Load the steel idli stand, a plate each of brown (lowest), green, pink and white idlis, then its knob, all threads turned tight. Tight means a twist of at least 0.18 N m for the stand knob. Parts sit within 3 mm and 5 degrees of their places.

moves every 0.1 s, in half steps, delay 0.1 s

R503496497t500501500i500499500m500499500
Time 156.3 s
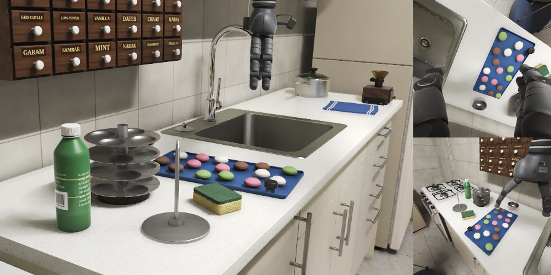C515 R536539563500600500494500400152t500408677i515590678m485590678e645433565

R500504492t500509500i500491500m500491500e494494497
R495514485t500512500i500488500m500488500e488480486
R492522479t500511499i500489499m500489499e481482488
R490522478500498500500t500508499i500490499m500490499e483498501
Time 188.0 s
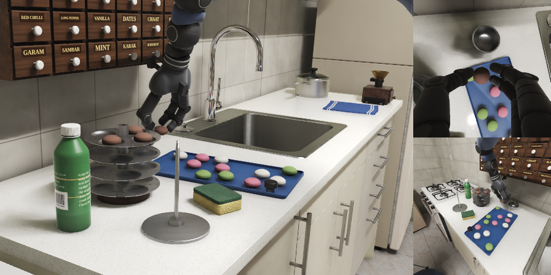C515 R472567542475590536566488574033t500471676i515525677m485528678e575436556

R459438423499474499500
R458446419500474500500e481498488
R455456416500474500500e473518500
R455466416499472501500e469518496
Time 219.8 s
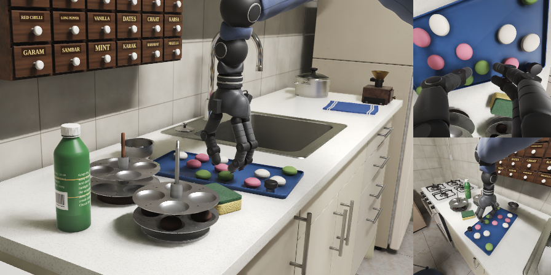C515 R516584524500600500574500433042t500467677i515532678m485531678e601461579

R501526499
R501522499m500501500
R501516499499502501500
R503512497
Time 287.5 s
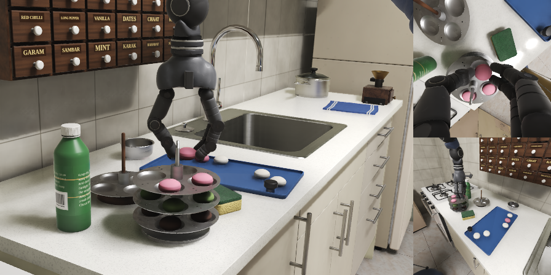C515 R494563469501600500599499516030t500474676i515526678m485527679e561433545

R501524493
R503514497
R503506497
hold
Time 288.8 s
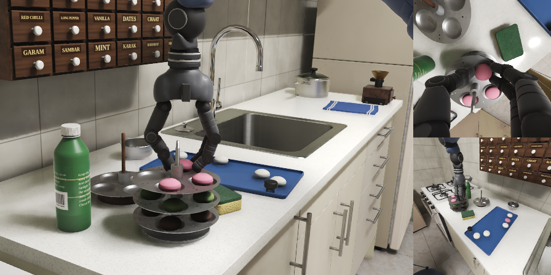C515 R493568468500600500599500516030t500474676i515526678m485527679e557438545

Rt500497500i500503500m500503500
Rt500496500i500504500m500504500
Rt500494500i500505500m500505500
Rt500495500i500503500
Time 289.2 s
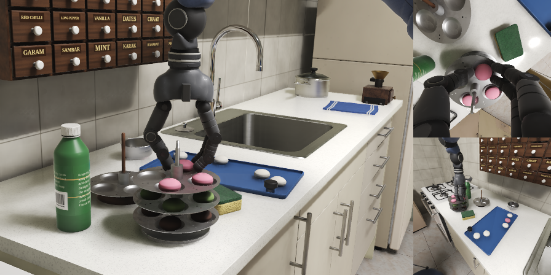C515 R493568468500600500599500516036t500471677i515529678m485529679e557438545

Rt500496500
Rt500497500m500501500
Rm500500499
R503488500
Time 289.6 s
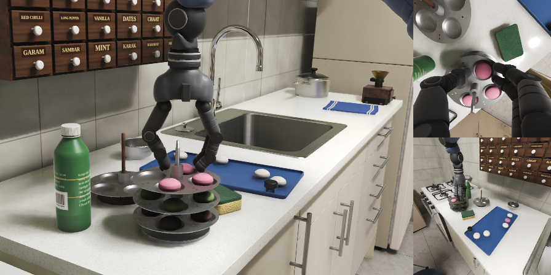C515 R493568468500600500599500516045t500465677i515532679m485533679e557438545

R503466503
R504460522499506501500t500501500
R507476558497516503500t500502500m500499500e552520553
R508498586496524504500e563544576
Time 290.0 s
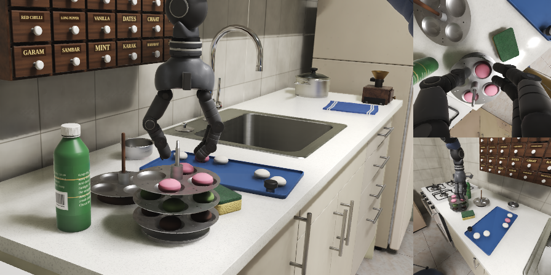C515 R493562471500600499599500513045t500465677i515532679m485533678e561436547

R509508589495530506500e566554579
R507512582495534506500
R507512576493536505500
R509512576493536505500
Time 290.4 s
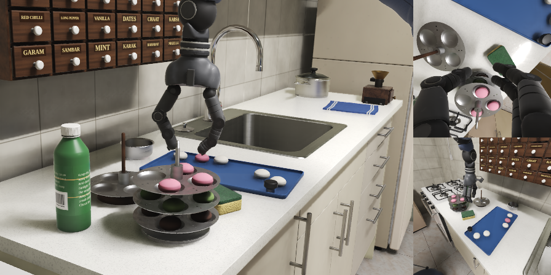C515 R495565490495600495600504491043t500467677i515532679m485532678e575445562

R508514577492536506500
R508514577492536506500e572576563
R507514579490536505500e569582557
R507516579492536503500e569580552
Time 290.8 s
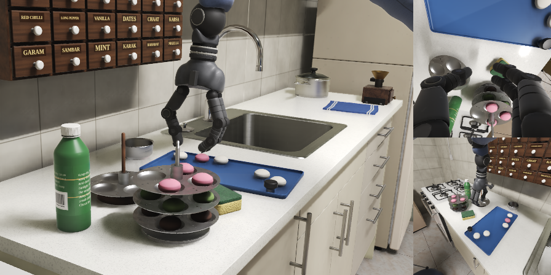C515 R496568507490599489593506465043t500467677i515532679m485532678e590458575

R508514577492536503500
R508516577490536502500
R507514576489536503500
R508516577490536502500
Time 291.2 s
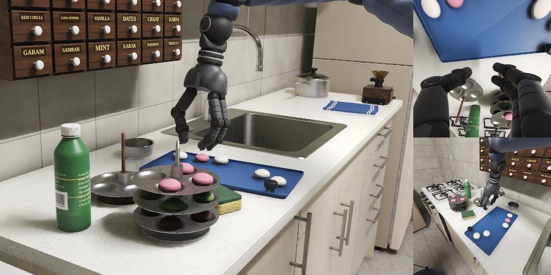C515 R497572523484598485581504442043t500467677i515532679m485532678e605474585

R508516577489534501500
R507516576489534501500
R507518576489534501500
R508518577489534501500
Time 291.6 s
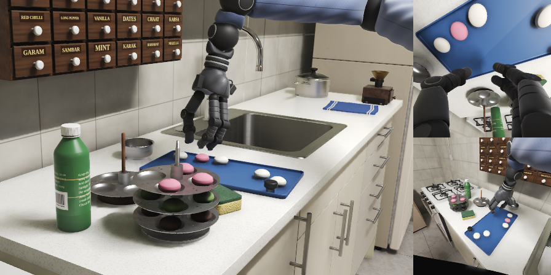C515 R498575540479596480564498423043t500467677i515532679m485532678e618492590

R508522580487532499500
R508526572490526499500
R506528556
R505520534500506500500
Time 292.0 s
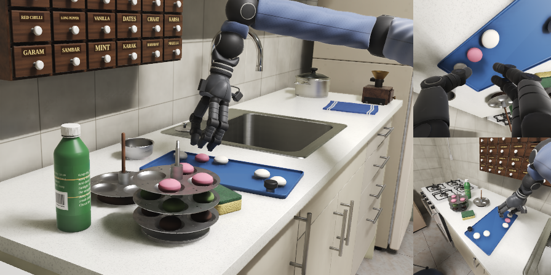C515 R500581556475594476547490412043t500467677i515532679m485532678e627510592

R502508513
hold
hold
hold
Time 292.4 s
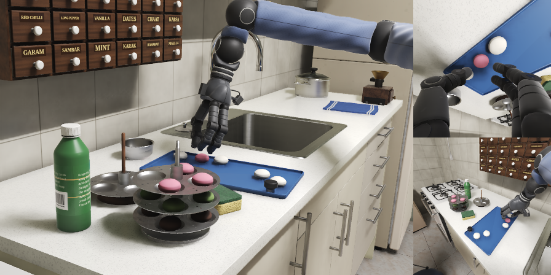C515 R500583559475594476546490412043t500467677i515532679m485532678e628513592

hold
R501494499
hold
hold
hold
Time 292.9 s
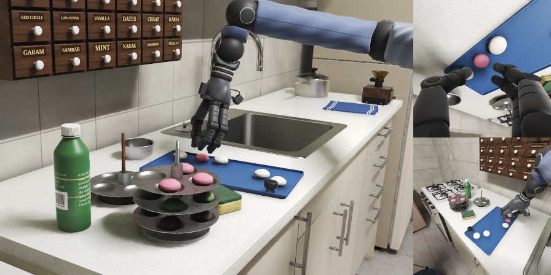C515 R500583559475594477546490412043t500467677i515532679m485532678e628513592

R503506497501504501500t500499500i500501499m500502500
R503516497501510501500
R503524497500510500500i500501500
R501526499500508500500t500499500
R501524499
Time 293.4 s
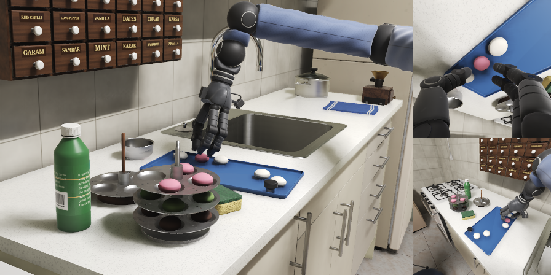C515 R500586559473594478541491409045t500466677i515533678m485533678e629516592

R503518497
hold
hold
R501498499t500504500i500496500m500497500
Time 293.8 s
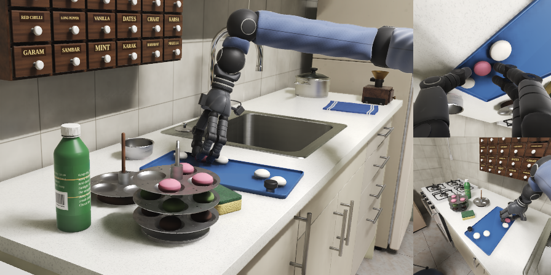C515 R500590560473594479540491409046t500465676i515533678m485533678e630517592

R500498500t500511500i500488500m500489500
R499498501t500512500m500489500
R499496501t500501500i500498500m500499500
R499498501t500501498i500497498m500502499
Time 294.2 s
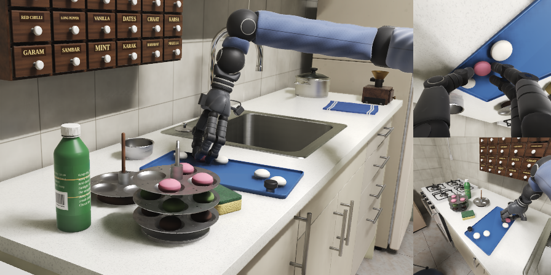C515 R500590560473594479540491409032t500472677i515528679m485525678e629517592

R496498502t500503498i500495497m500501499
R497496503t500502499i500497499m500501500
R499492501t500502500i500497499m500500501
R501476496
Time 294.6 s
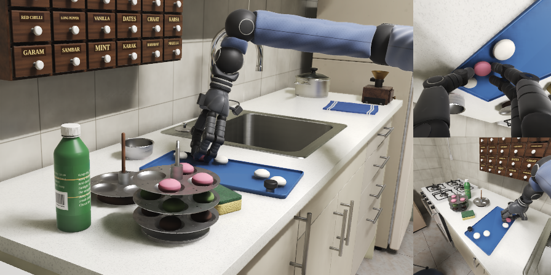C515 R499591561473594479540491409033t500472676i515528678m485527677e629515592

R499458486
R488450457500502500500
R477450428500504500500e466430496
R468454407500504500500e457420494
